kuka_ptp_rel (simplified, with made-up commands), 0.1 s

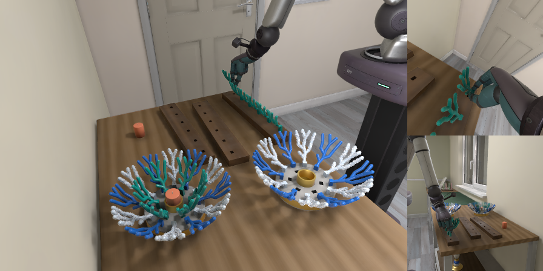R joints 46 42 -1 118 40 -21 1, 372 -370 79, 22 2 -97, 7 -100 0, 0, tips 15 37 124, 16 58 125, 6 44 67, -9 40 59, -21 40 53. Torso joints 729. Base. Camera 810 531 508, -25 -78 -57, -94 34 -6

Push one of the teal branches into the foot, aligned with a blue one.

PTP_REL {A1 3.64, A2 -3.05, A3 4.02, A4 2.63, A5 -6.34, A6 0.47, A7 0.61}
SET_middle({middle_x 0.0, middle_y 0.0, middle_z -1.4})
SET_little({little_x -0.4, little_y 1.0, little_z -1.0})
